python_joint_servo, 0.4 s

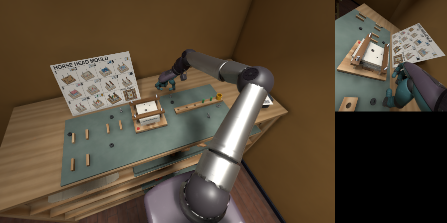R joints 49 64 61 71 -18 58 -75, 628 -71 132, 1 0 -100, 35 94 0, 20, tips 17 22 107, 17 72 108, 6 43 75, -10 40 66, -21 39 59. Torso joints 712. Base. Camera 14 127 751, 59 -20 -78, -32 -95 0
arm.servo_j([0.858, 1.124, 1.057, 1.241, -0.312, 1.016, -1.313])
arm.gripper.move(0.020)
arm.move_thumb(0.017, 0.022, 0.107)
arm.move_index(0.017, 0.072, 0.108)
arm.move_middle(0.006, 0.043, 0.075)
arm.move_ring(-0.010, 0.040, 0.066)
arm.move_little(-0.021, 0.039, 0.059)
torso.move(0.712)
base.move(0.000, 0.000, 0.000)

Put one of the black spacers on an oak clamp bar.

arm.servo_j([0.743, 1.364, 1.045, 0.880, -0.406, 1.416, -1.791])
arm.move_thumb(0.016, 0.021, 0.107)
arm.move_index(0.017, 0.070, 0.108)
arm.move_middle(0.006, 0.043, 0.074)
arm.move_little(-0.021, 0.039, 0.060)
